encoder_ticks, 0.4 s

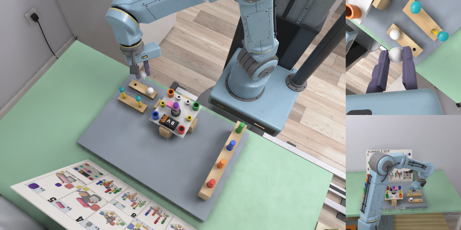R joints 33 15 -24 104 3 83 36, 372 -296 146, 22 27 -94, 79 -61 1, 22. Torso joints 352. Camera 713 26 852, -35 -20 -91, -51 86 1
2420,2223,1776,3233,2084,2995,2461,22,352

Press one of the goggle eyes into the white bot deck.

2317,2105,1803,3371,2090,2902,2611,0,352
